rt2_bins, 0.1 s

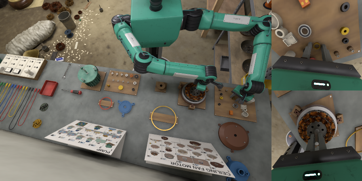R 493 280 915, 0 -1 -100, 93 -36 1, 12. L 530 571 801, -1 0 -100, -73 -68 1, 31. Base. Camera 864 -38 1810, -38 -11 -92, -2 99 -12

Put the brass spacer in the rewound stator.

0 128 128 126 128 128 128 255 128 128 128 128 128 128 255 128 128 128
